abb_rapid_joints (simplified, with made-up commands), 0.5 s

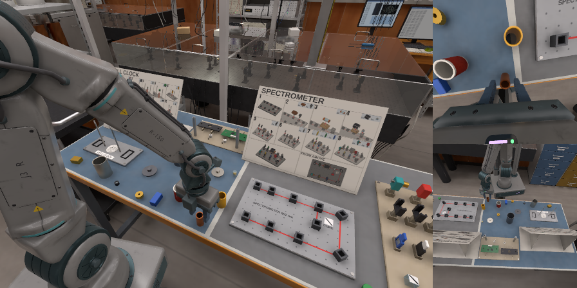R joints 11 4 -37 142 5 34 -32, 261 -207 49, 0 1 -100, -34 -94 -1, 39. Torso joints 494. Base. Camera -78 -333 595, 77 16 -62, 19 -98 -1
MoveAbsJ [10.6,4.4,-36.6,142.3,5.3,34.4,-31.7], v10, fine, tool0;
g_MoveTo 39.0;
Set_torso [493.9];
Set_base [0.0,0.0,0.0];

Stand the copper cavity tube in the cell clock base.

MoveAbsJ [10.8,5.7,-36.5,142.7,6.1,32.9,-32.4], v20, fine, tool0;
g_MoveTo 17.0;
